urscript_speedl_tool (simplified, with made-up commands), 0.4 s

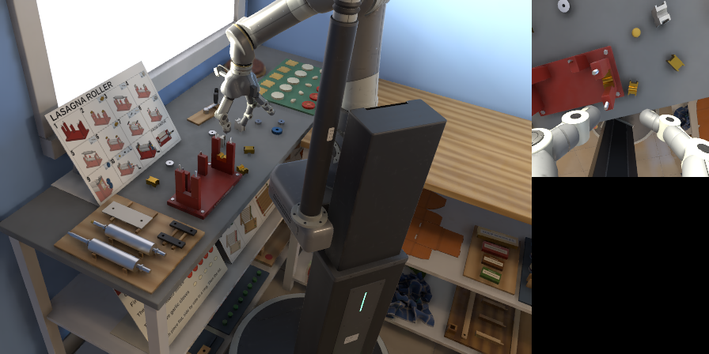R -28 813 1299, -4 100 0, 70 3 71, 46, tips 0 -36 176, 30 125 157, 0 34 178, -30 125 157. Base. Camera 1870, 5 62 79, 100 -8 0

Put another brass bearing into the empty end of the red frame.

speedl(in_tool([-0.028, 0.069, 0.090, 0.20, -0.17, 1.77]), a=5)
rq_move(177)
set_thumb([0.000, 0.000, 0.000])
set_index([0.000, 0.000, 0.000])
set_middle([0.000, 0.000, 0.000])
set_ring([0.000, 0.000, 0.000])
set_base([0.000, 0.000, 0.000])
